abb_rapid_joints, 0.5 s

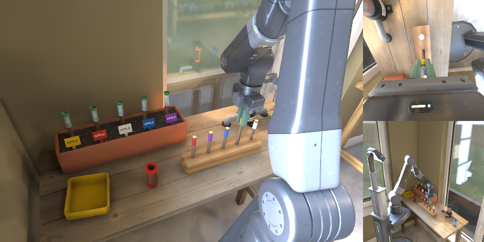R joints 37 32 104 -1 43 -101, 341 -295 161, -1 -1 -100, -91 41 0, 12. Torso joints 490. Base. Camera 65 338 684, 51 -59 -63, -73 -68 4
MoveAbsJ [36.6,32.3,104.4,-1.5,43.1,-101.0], vmax, fine, tool0;
g_MoveTo 12.3;
Set_torso [490.4];
Set_base [0.0,0.0,0.0];

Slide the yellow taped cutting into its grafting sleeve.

MoveAbsJ [29.7,19.6,96.0,-1.1,64.4,-86.2], vmax, fine, tool0;
g_MoveTo 10.1;
Set_base [-0.2,0.0,0.0];
